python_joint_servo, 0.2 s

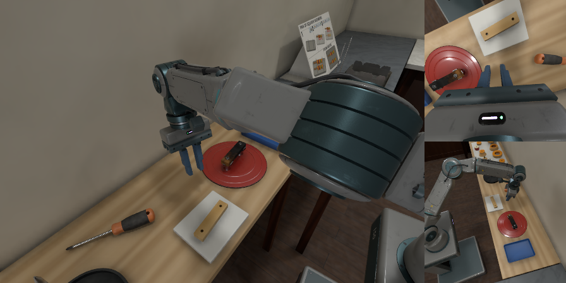R joints -40 57 -64 77 50 92 -2, 607 89 98, -24 11 -97, 38 92 1, 21. Torso joints 482. Base. Camera 340 392 507, 44 -64 -63, -83 -55 -2
arm.servo_j([-0.693, 0.987, -1.124, 1.336, 0.879, 1.611, -0.033])
arm.gripper.move(0.021)
torso.move(0.482)
base.move(0.000, 0.000, 0.000)

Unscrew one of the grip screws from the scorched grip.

arm.servo_j([-0.737, 0.977, -1.219, 1.476, 1.007, 1.539, 0.344])
torso.move(0.483)
